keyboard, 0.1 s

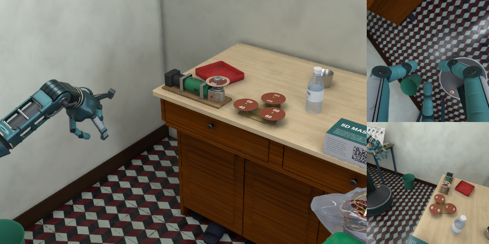R -290 805 1299, 21 94 27, -26 32 -91, 45, tips 0 -31 153, 27 15 152, -27 15 152. Base. Camera 1014, -2 51 86, 100 3 0

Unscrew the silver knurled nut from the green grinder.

B 27 0 0.0
